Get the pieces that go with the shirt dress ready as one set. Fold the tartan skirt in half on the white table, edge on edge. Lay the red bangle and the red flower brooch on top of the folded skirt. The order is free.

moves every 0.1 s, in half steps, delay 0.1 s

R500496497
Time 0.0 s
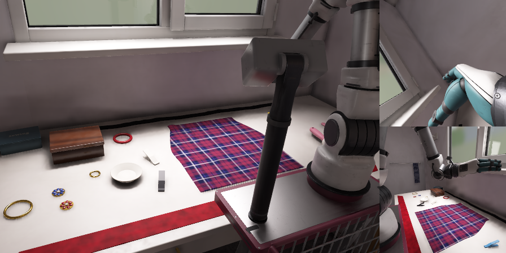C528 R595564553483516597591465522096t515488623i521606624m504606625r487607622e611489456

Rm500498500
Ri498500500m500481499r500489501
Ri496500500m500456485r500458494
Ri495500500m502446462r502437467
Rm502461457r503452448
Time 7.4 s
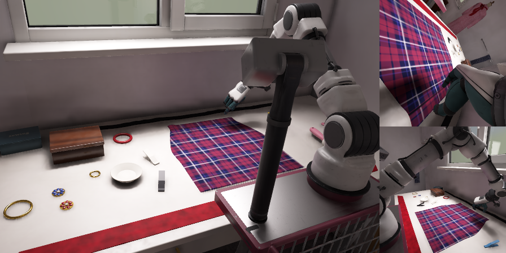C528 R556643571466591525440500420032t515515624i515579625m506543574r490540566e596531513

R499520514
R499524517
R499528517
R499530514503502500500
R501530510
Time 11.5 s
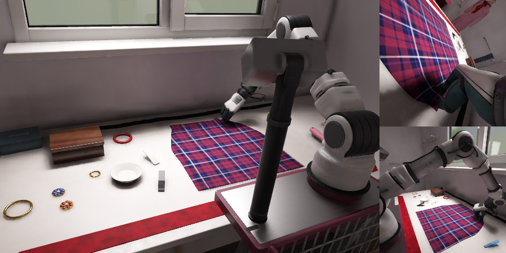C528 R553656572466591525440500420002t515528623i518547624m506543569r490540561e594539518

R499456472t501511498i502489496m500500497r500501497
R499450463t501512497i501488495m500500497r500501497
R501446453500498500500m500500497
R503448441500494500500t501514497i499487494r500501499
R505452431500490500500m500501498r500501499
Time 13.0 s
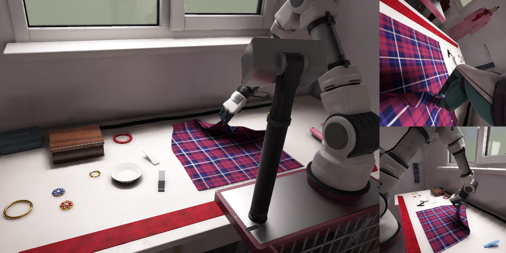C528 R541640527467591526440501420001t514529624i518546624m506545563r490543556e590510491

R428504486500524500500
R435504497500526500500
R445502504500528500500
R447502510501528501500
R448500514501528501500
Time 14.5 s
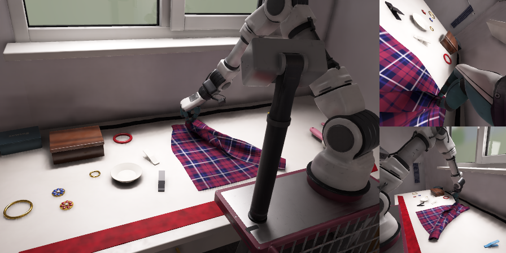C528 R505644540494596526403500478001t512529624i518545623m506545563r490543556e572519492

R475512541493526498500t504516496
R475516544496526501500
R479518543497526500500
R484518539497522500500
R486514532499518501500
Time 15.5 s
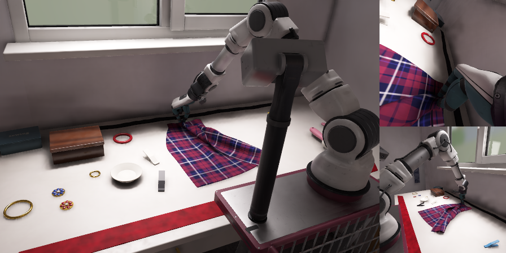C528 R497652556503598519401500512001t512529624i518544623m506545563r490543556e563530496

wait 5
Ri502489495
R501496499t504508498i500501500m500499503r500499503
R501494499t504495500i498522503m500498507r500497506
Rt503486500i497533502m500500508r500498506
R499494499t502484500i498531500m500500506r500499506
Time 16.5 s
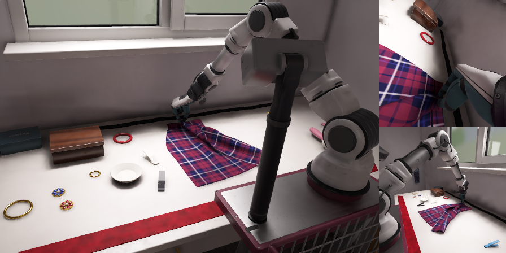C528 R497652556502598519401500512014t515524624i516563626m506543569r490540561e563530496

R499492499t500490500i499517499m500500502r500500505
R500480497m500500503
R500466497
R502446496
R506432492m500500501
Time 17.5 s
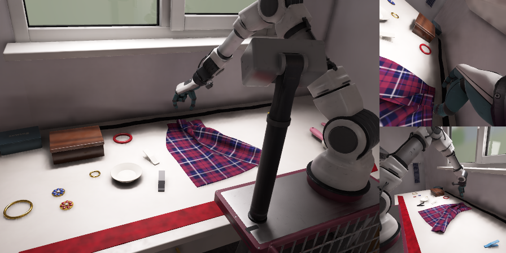C528 R504631550498597522400499499033t515514624i515580625m506544574r490540566e571515485

R543490458511462503500e549478507
R548494451510462505500
R551496449508462503500
R552496447508462503500
R554496446510462502500
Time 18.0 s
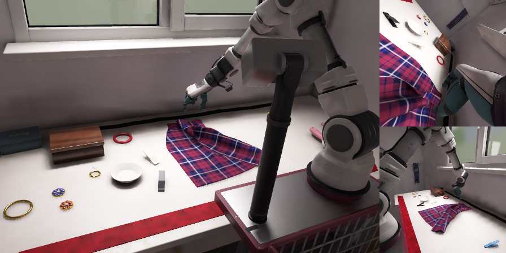C528 R516630538486595529407497465033t515514624i515580625m506544574r490540566e583509485

R552498447510462502500
R554498446510462502500
R554500446508462503500
R552500447508462503500
R552502447507460502500
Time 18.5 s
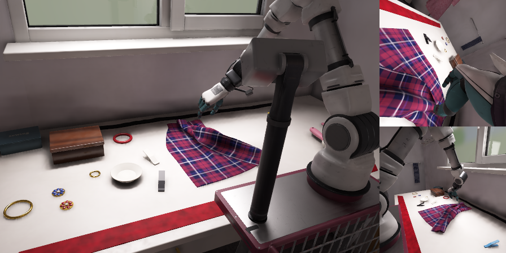C528 R528630526475592531422499438033t515514624i515580625m506544574r490540566e591504483

R554502449504460502500
R552504450500462500500
R552506450500462500500
R552508447499460499500
R552508450499460499500
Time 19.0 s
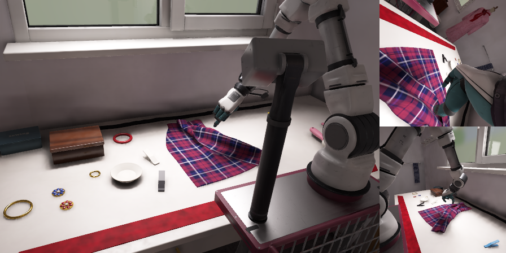C528 R541632513463590522448500415033t515514624i515580625m506544574r490540566e595503482

R552510450499460499500
R552510450500460500500
R551510449499460499500
R551508449500460497500
R546508453500464497500
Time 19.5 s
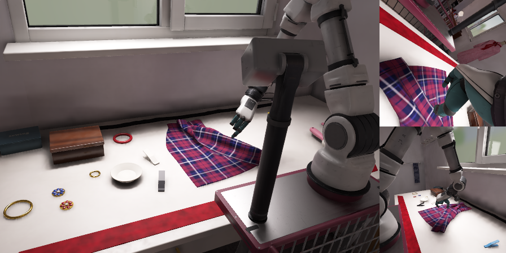C528 R554635499458590508482500402033t515514624i515580625m506544574r490540566e596502483

R543508455500466500500
R540508461500468500500
R534504466499474499500
R525502474500480497500
R517502480501486499500
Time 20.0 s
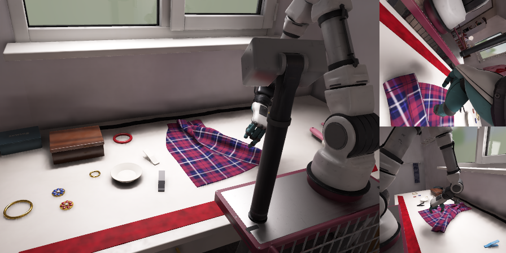C528 R565637489458591496509500400033t515514624i515580625m506544574r490540566e596502482

R508500488500492500500
R503498494
hold
hold
R501500499501506499500
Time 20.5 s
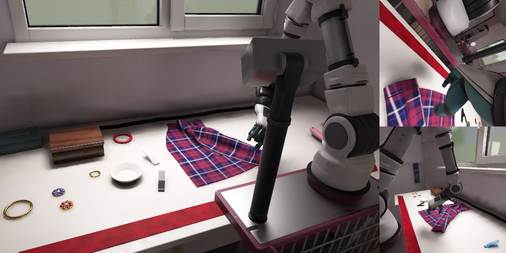C528 R567637487458591494514500401033t515514624i515580625m506544574r490540566e596502482

R503504500501510499500
R504506502500516500500
R507508502500520500500
R507508502500522500500
R508508500500524500500
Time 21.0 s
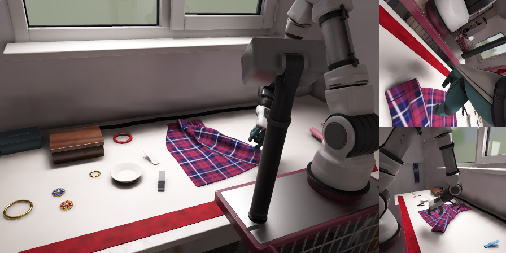C528 R568639488458591499502500400033t515514624i515580625m506544574r490540566e598503484

R508510503500526500500
R510512502500528500500
R508512503500530500500
R508512503500530500500
R507512502501528499500
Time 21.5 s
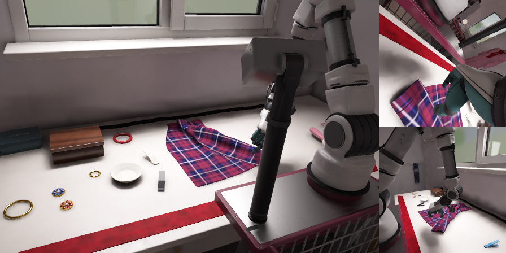C528 R570643490459591509477500403033t515514624i515580625m506544574r490540566e602504486

R506514500501528499500
R504514499500524500500
R506518500500520500500
R506528500500512500500
R506536503
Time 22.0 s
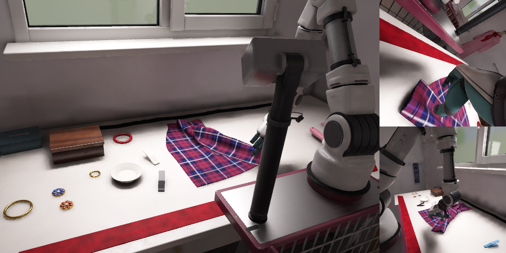C528 R572648491463591518457500410033t515514624i515580625m506544574r490540566e605507491

R504538502
R500532500e508530539
R500522497e509524527
R500514497
R500508497
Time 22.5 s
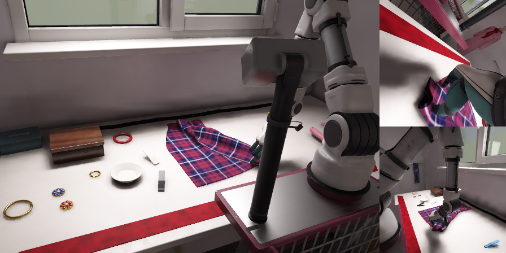C528 R573656491463591518456500410032t514514624i515580625m506544574r490540566e606514500

R499502499
hold
Rt502500501
Ri500499500
Rt502505500i500495500
R499500499501500501500t501505500
Ri500495500
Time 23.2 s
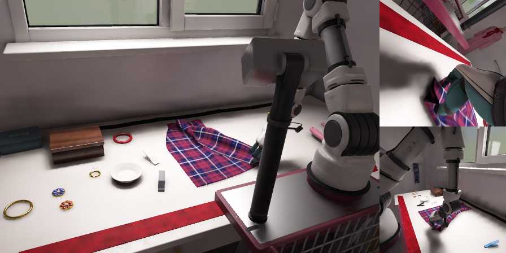C528 R573657492462591519456500410028t514516625i515576625m506544574r490540566e606514500

Rt501505500i500495500
Ri500495500
R500500497t501505500i500495500
Rt501505500i500495500
Rt502506500i500494500
Rt502506500i500494500
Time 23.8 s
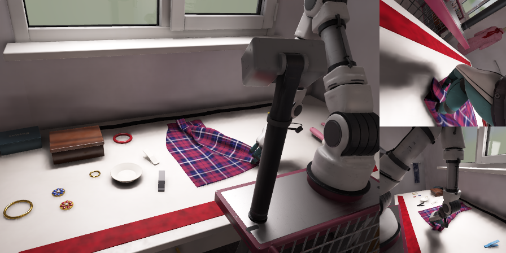C528 R573657492462591519456500410023t513520625i515572626m506544574r490540566e607514500

R499500499t502507500i500493500
Rt502507499i501492499
Rt502508499i501495499
hold
hold
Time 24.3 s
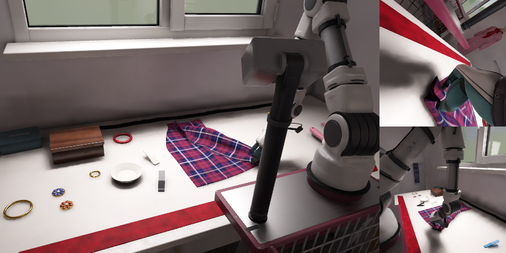C528 R573657492462591519456500410015t513526625i515569626m506544574r490540566e607514500

Rt502506500
hold
Rt502503499
Rt502508498i501490498m500500499r500500499
Rt502514496i502485496m500500497r500500497
Rt503516496i503483495
Rm500500497r500500497
Rm500500497r500500497
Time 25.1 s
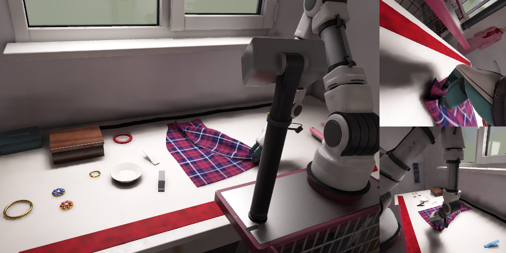C528 R573657491462591519456500410000t515538622i517558623m506544570r490540562e607514501

Rm500500497
Rt501505499i501493498m500500497r500500497
Ri501492498m500500497
Rt501505499m500500497r500501497
R499498499t501506499i501492498m500500497
R495490494499502499500t501506498i501491497m500500497r500501498
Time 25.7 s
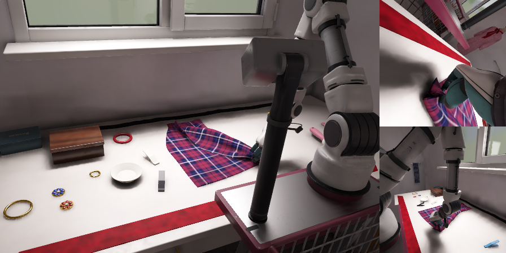C528 R573657491462591519456500410000t515540622i517556624m507544565r490541557e607514500

R489478491497502494500t501507498m500501498r500501499
R481468485495504491500i501491497
R474462480495506488500m500501499r499501499
R464458476494508487500i502491497
R456458472492510485500t502508498i502490497
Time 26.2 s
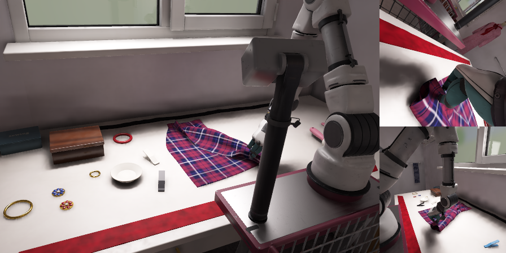C528 R567649487472595516451500413000t515540622i517555624m507545563r489543556e601506490

R445464466489514485500
R435470461491518487500t501509497
R430478458492518488500t501510497i501489496
R431486460493518490500
R427490458493520493500
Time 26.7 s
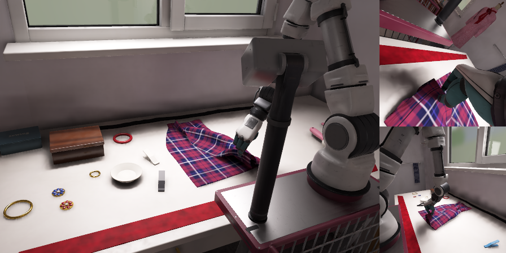C528 R550643477485598512438500421000t515540623i516555625m507545562r489543556e592501478

R430494458495520494500i502488496
R433496458496518496500
R430498458497518497500t502511496
R427498458501518501500i502488495
R428498462505518506500t502512496
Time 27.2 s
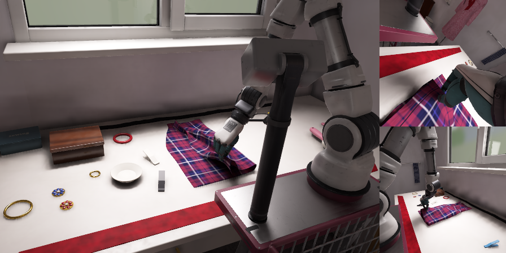C528 R532643467490599512426501433000t514539623i516555625m507545562r489543556e584501473

R430500464508520509500
R431504465509520510500
R439512469512518511500
R447520475515514511500
R457526479515510511500
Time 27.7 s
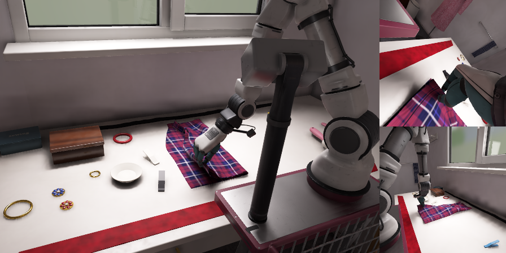C528 R516647460485596523417500445000t514539623i516555625m507545562r489543556e570504465

R467526484514506509500
R478522490511504506500
R486516494508504506500
R493508495
hold
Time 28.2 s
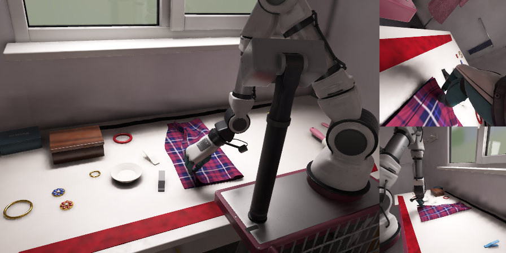C528 R511652458481593530415500448000t514539623i516555625m507545562r489543556e559509460

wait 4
R501498501
hold
R501498499
hold
hold
hold
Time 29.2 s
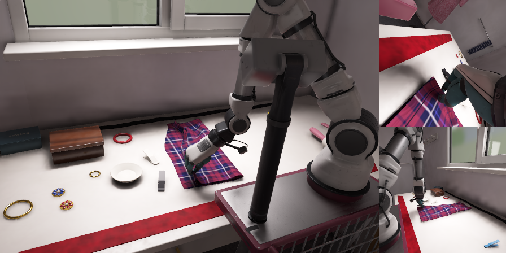C528 R511652458481593530415500448000t514539623i516555625m507545562r489543556e558509460

hold
Rt502511496
R501496499t502504498i501496498m500500502r501499502
R501494499t501490500i499510500m500499507r501499505
Rt501480501i499519501m500497508r501498509
R499494499t500479501i499520501m500499508r500498508
R500492500t500488501
R500482503503500500500i500504500m500501503
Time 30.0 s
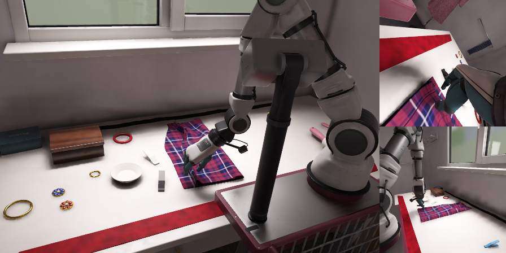C528 R511651459481593530415500448025t515519624i515575625m507543573r490540566e560508460

R497472506
R495454510504500502500
R494444514506500503500
R492438515506500503500
R492442515506500503500
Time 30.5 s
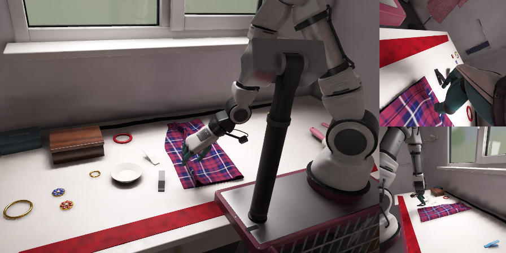C528 R510640462480592534415500448026t515518625i515576625m507544574r490540566e570500456

R495452512
R497464508503500503500
R498480504
hold
hold
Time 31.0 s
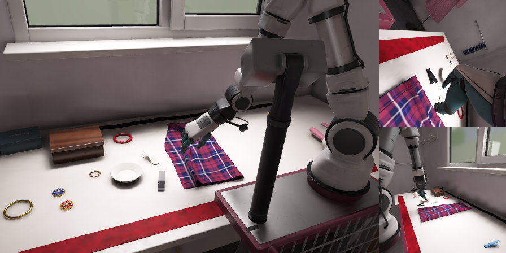C528 R509632464478591536415500448026t515518625i515576625m507544574r490540566e577496453

hold
R496500517501504501500t500507500i500490500
R494504538503510500500
R490510558503514500500t500506500i500494500
R488512570504516502500t500505500i500497500
R484520587504518502500t500503499i500496499
